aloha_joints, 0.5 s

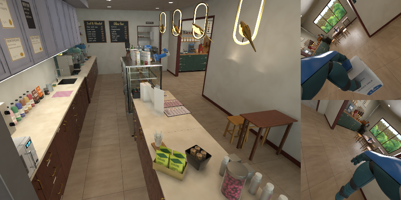R joints 97 109 -71 120 85 -87 63, 478 -404 401, 0 0 -100, 86 -51 0, 96, tips 15 -12 123, 21 106 124, 4 106 125. L joints 60 55 -33 120 79 -83 21, 502 76 290, 0 0 -100, -65 76 0, 55, tips 15 -15 125, 21 -84 126, 4 -84 125. Torso joints 681. Base. Camera -4073 -1265 1099, 88 25 -41, 28 -96 0
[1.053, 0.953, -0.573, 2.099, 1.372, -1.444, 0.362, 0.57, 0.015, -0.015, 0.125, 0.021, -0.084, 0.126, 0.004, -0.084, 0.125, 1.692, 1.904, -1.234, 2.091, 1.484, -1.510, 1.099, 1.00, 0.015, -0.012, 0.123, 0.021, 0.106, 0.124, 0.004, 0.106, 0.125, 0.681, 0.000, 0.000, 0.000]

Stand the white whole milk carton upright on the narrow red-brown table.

[1.060, 0.953, -0.570, 2.103, 1.376, -1.449, 0.369, 0.41, 0.016, -0.035, 0.121, 0.020, -0.071, 0.125, 0.004, -0.077, 0.124, 1.692, 1.911, -1.234, 2.095, 1.486, -1.508, 1.097, 1.00, 0.015, -0.012, 0.123, 0.021, 0.106, 0.124, 0.004, 0.106, 0.125, 0.682, -0.012, -0.158, -0.150]
